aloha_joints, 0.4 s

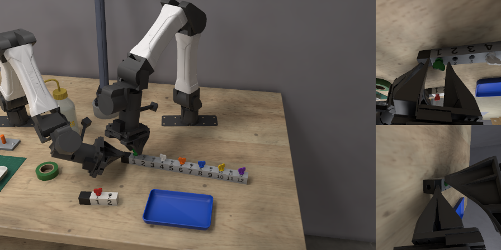R joints 40 29 118 -12 39 52, 280 88 32, -17 88 -45, -7 44 89, 0. L joints 38 -1 123 44 91 1, 277 132 44, 21 -15 -97, 60 80 1, 32. Camera 1117 256 710, -82 3 -57, 3 100 1
[0.665, -0.019, 2.144, 0.760, 1.585, 0.018, 0.43, 0.701, 0.512, 2.062, -0.201, 0.674, 0.903, 0.00]

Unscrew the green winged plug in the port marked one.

[0.651, 0.006, 2.113, 0.852, 1.385, -0.878, 0.43, 0.701, 0.512, 2.062, -0.201, 0.674, 0.903, 0.00]
